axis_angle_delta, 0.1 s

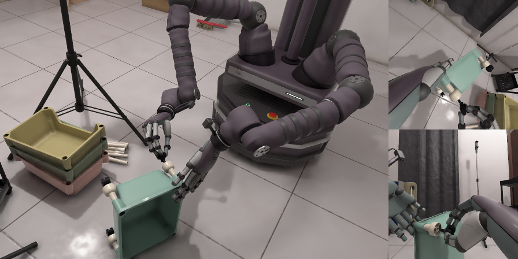R 749 -119 316, 59 60 -54, 78 -24 58, 16, tips 16 26 139, 24 57 140, 6 57 140, -9 37 57, -23 36 52. L 767 -56 343, 6 -88 -48, -63 -40 66, 31, tips 61 -118 83, 27 -159 110, 4 -170 117, -18 -158 115, -41 -136 96. Camera 1334 325 1024, -67 -38 -63, -57 82 11

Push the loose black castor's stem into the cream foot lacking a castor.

right position: 0.1 0.2 0.0; gripper: 0.1; thumb: 0.1 1.8 -0.5; index: -0.2 -1.0 -0.4; middle: 0.0 -1.1 -0.5; ring: 0.0 0.0 0.0; little: 0.0 0.0 0.0
left position: 0.0 -0.7 -0.3; rotation: -0.08 -0.34 0.94 0.1; gripper: 3.2; thumb: 0.0 0.0 0.0; index: 0.0 0.0 0.0; middle: 0.0 0.0 0.0; ring: -0.1 -0.3 -0.4; little: 0.0 0.1 0.0
